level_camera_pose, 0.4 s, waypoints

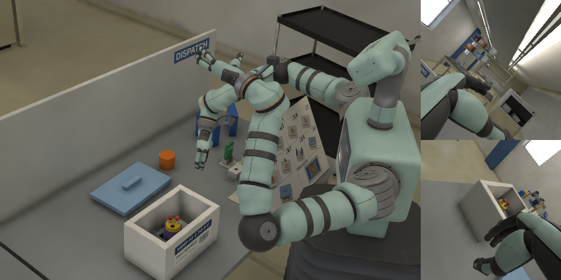R 53 1027 1452, -2 100 -1, -28 -1 -96, 31, tips 12 17 105, 18 61 106, 3 61 106. L 65 529 1217, -9 -8 99, 99 9 10, 81, tips 13 10 103, 18 -89 104, 3 -89 105. Base. Camera 2036, 4 54 84, 100 -7 0
R513757613498600499472499404031t500500500i500500500m500500500 L516632554491492599599509510081t500500500i500500500m500500500 B500500500

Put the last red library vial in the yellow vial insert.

R536761641500600500477500403031i500499500m500499500
